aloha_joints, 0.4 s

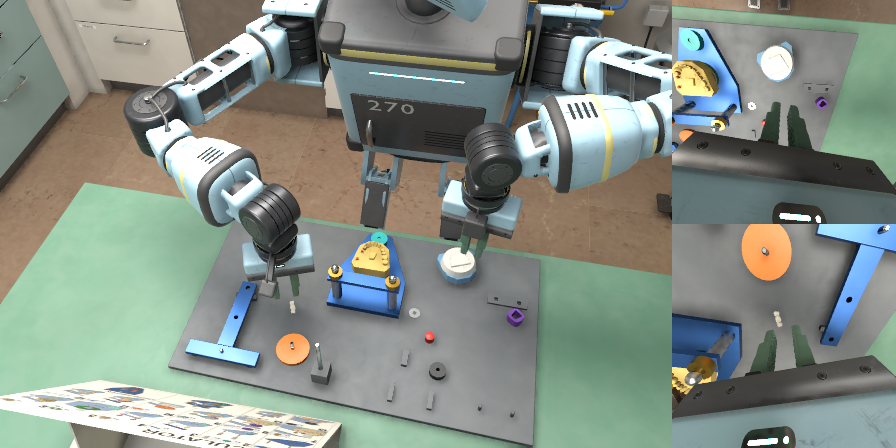R joints 110 37 -88 99 -92 91 41, 505 -168 960, -1 0 -100, 38 -93 0, 23. L joints 140 37 -108 117 -71 79 65, 414 139 1046, 0 -1 -100, 17 99 -1, 12. Torso joints 440. Base. Camera 1042 96 1843, -61 -18 -77, -23 97 -5
[2.450, 0.637, -1.886, 2.044, -1.233, 1.383, 1.143, 0.11, 1.923, 0.639, -1.535, 1.733, -1.599, 1.590, 0.708, 0.21, 0.440, 0.000, 0.000, 0.000]

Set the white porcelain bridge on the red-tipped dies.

[2.515, 0.916, -1.892, 2.093, -1.226, 1.522, 0.935, 0.11, 1.910, 0.606, -1.541, 1.699, -1.613, 1.578, 0.696, 0.21, 0.441, 0.000, 0.000, 0.000]
